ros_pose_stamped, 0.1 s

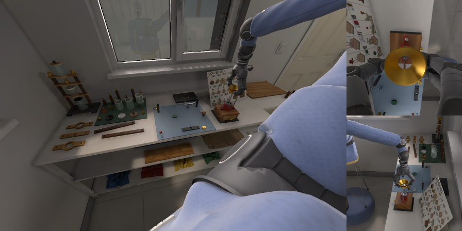R 389 -841 227, -3 -6 -100, -86 51 0, 48, tips 0 -34 163, 15 38 177, -15 34 161. Base. Camera 116 -64 629, 57 -48 -66, -65 -76 0
pose: {position: {x: 0.3895, y: -0.8414, z: 0.2271}, orientation: {x: 0.494, y: -0.869, z: 0.018, w: 0.030}}
gripper: {position: 0.0479}
thumb: {thumb_x: 0.0000, thumb_y: -0.0344, thumb_z: 0.1629}
index: {index_x: 0.0152, index_y: 0.0377, index_z: 0.1769}
middle: {middle_x: -0.0152, middle_y: 0.0344, middle_z: 0.1605}
base: {forward: 0.0000, left: 0.0000, turn_left: 0.000}

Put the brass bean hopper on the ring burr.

pose: {position: {x: 0.3895, y: -0.8409, z: 0.2223}, orientation: {x: 0.494, y: -0.869, z: 0.018, w: 0.030}}
gripper: {position: 0.0330}
thumb: {thumb_x: 0.0000, thumb_y: -0.0304, thumb_z: 0.1620}
index: {index_x: 0.0152, index_y: 0.0379, index_z: 0.1769}
middle: {middle_x: -0.0152, middle_y: 0.0278, middle_z: 0.1586}
